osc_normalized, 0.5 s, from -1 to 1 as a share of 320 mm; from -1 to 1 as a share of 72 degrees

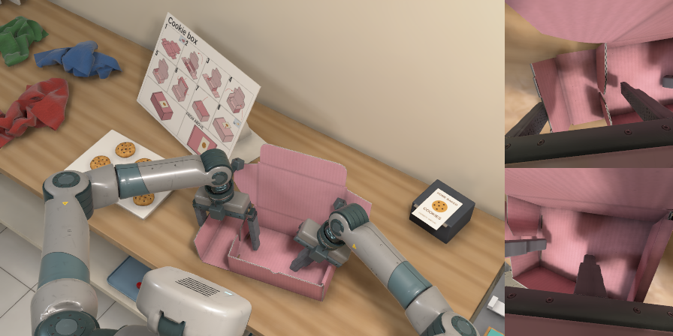R 631 -1 15, 1 46 -89, -2 -89 -46, 0. L 650 179 27, -1 -11 -99, -5 -99 11, 128. Base. Camera -402 -285 1581, 62 24 -75, 34 -94 -2

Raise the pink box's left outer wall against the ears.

[0.000, 0.000, 0.000, 0.000, 0.000, 0.000, 0.99, -0.003, -0.041, -0.015, 0.000, 0.000, 0.000, -1.00, 0.000, 0.000, 0.000]
